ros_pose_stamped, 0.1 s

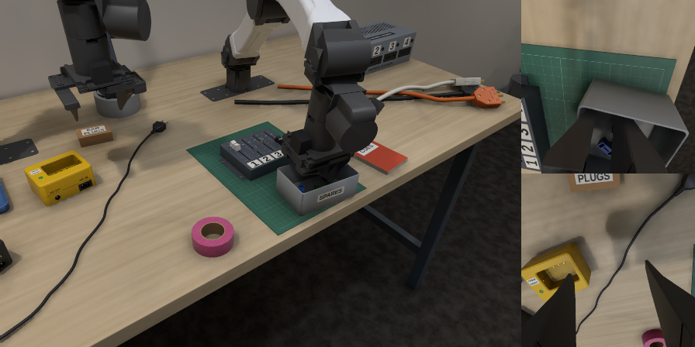R 198 -99 114, 0 1 -100, 4 100 1, 75. L 487 207 21, -13 3 -99, 98 -13 -13, 18. Camera 881 -268 464, -63 50 -60, 60 80 3
right_pose: {position: {x: 0.1977, y: -0.0985, z: 0.1143}, orientation: {x: -0.021, y: -1.000, z: -0.004, w: 0.002}}
right_gripper: {position: 0.0750}
left_pose: {position: {x: 0.4870, y: 0.2075, z: 0.0212}, orientation: {x: -0.752, y: -0.656, z: 0.041, w: 0.053}}
left_gripper: {position: 0.0185}

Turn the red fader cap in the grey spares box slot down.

right_pose: {position: {x: 0.1977, y: -0.0984, z: 0.1143}, orientation: {x: -0.021, y: -1.000, z: -0.004, w: 0.002}}
left_pose: {position: {x: 0.4868, y: 0.2073, z: 0.0194}, orientation: {x: -0.752, y: -0.656, z: 0.041, w: 0.053}}
